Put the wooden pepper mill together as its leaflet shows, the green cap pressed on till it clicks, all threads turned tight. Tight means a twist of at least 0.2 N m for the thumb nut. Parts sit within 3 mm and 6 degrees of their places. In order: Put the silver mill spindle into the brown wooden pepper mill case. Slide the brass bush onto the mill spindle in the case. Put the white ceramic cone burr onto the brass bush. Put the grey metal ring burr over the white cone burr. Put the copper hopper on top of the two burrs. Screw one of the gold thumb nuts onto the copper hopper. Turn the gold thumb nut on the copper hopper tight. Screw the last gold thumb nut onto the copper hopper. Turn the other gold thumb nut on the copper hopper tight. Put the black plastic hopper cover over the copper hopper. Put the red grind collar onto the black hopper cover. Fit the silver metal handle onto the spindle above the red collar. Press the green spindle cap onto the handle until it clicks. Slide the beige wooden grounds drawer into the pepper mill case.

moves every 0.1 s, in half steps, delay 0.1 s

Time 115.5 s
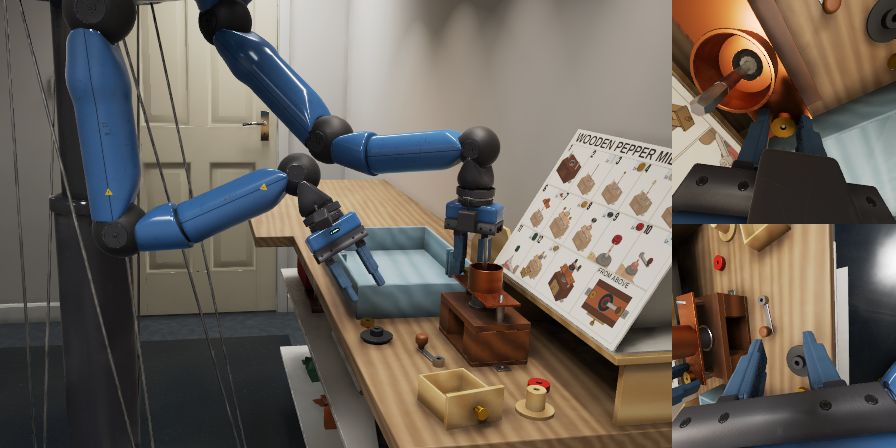C513 R517597542553581476416547474042e411574553 L566595568501600500409501541033e500540614

L500498500498392501500
L500498500498392501500
L500500500500392500500
L500500500500392500500
L498498501498392501500
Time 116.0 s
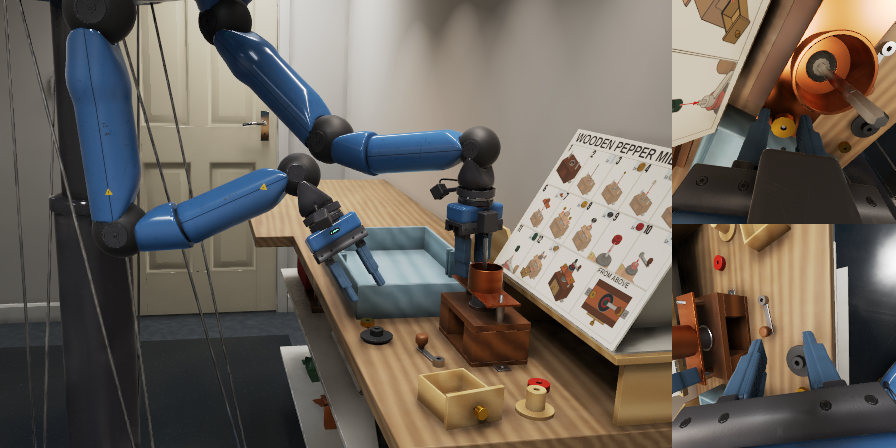C513 R517597542553581476416547474042e411574553 L566595568501600500419501442033e500540613

L498498501498392501500
L500500500498392501500
L500500500500390500500
L500498500500390500500
L500498500498392501500
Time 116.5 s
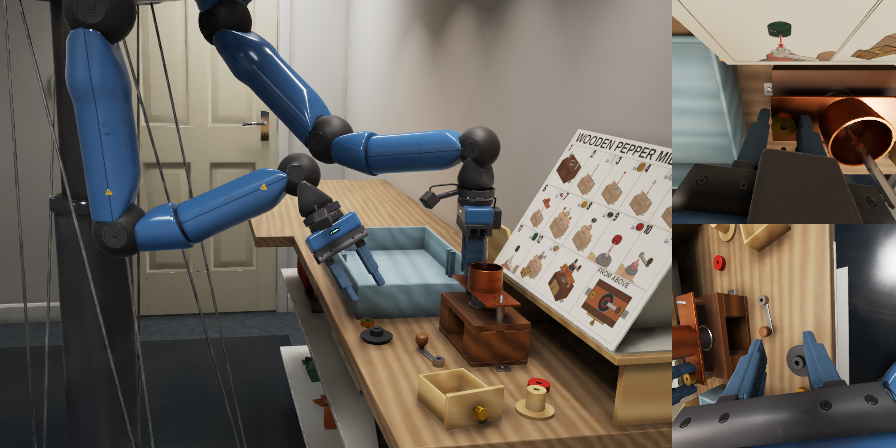C513 R517597542553581476416547474042e411574553 L566595568501600500510500400033e500540614

L500500500498392501500
L498500501500392500500
L500498500500392500500
L500498500498392501500
L500500500498392501500
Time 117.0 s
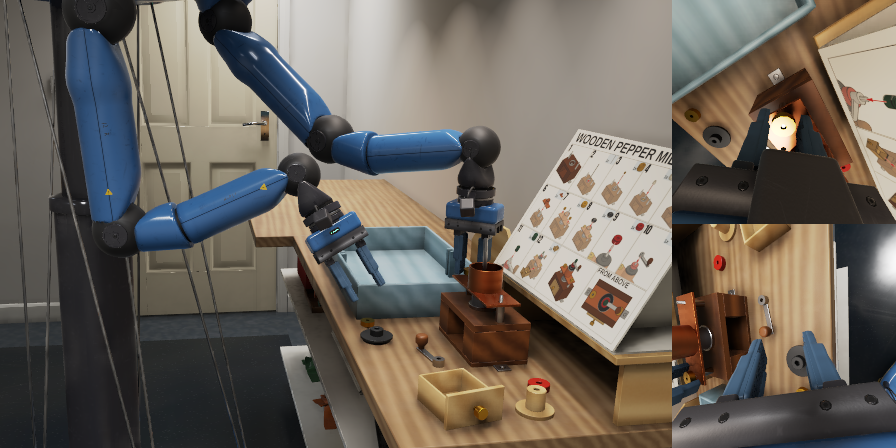C513 R517597542553581476416547474042e411574553 L566595568500600500591500458033e500540613

L498500501500392500500
L500498500500392500482
L500500500500400500500
L500500500500416500500
L500498500500450500500
